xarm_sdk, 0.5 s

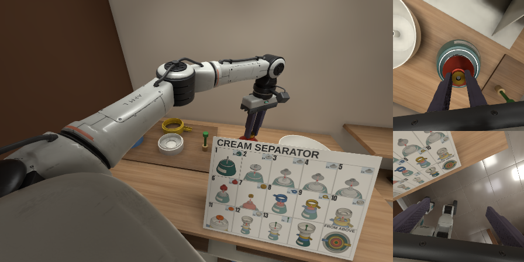R 398 -188 293, -1 0 -100, 0 -100 0, 128. L 627 217 163, 0 -1 -100, -93 37 0, 28. Base. Head 43 38. Camera 133 59 538, 57 54 -61, 69 -73 0
right.set_servo_cartesian([397.7, -188.2, 293.2, 179.8, 0.5, 0.0])
right.set_gripper_position(850)
left.set_servo_cartesian([626.8, 216.8, 163.2, 179.9, -0.5, -111.6])
left.set_gripper_position(189)
base.move(0.0, 0.0, 0.0)
head.move(43.4, 37.8)

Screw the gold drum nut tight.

right.set_servo_cartesian([397.4, -187.8, 293.6, 179.8, 0.5, 0.0])
left.set_servo_cartesian([626.6, 218.2, 164.2, 180.3, 0.2, -152.6])
left.set_gripper_position(122)
base.move(-0.1, 0.0, 0.0)
head.move(43.3, 37.7)
